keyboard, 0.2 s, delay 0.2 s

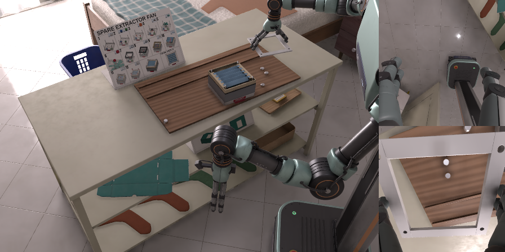R 379 1056 1593, 0 100 0, -96 -1 -28, 126, tips 0 -92 134, 12 90 136, -12 90 136. L 82 1021 708, 0 100 0, 20 0 98, 126, tips 0 75 145, 12 -74 147, -12 -74 147. Base. Camera 1214, -1 71 70, 100 2 0

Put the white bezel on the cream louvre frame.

R> a37 f3 s33 q2
